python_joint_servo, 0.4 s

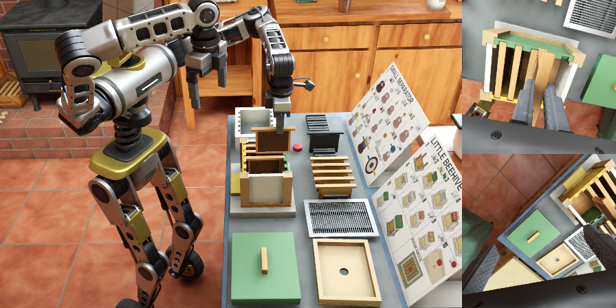R joints 150 18 -120 80 -35 98 -130, 393 -90 1307, 0 0 -100, 0 100 0, 110. L joints 113 29 -107 86 -69 87 84, 487 131 1098, 0 0 -100, 50 -86 0, 13. Torso joints 461. Base. Camera 963 -895 1877, -42 67 -61, 86 51 -4
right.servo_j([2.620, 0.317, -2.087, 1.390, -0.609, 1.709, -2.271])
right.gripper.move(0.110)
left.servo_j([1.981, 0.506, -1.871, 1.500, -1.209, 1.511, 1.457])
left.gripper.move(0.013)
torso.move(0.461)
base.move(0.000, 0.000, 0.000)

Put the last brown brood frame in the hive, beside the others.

right.servo_j([2.620, 0.319, -2.087, 1.392, -0.609, 1.708, -2.271])
left.servo_j([1.954, 0.457, -1.869, 1.536, -1.221, 1.468, 1.536])
left.gripper.move(0.000)
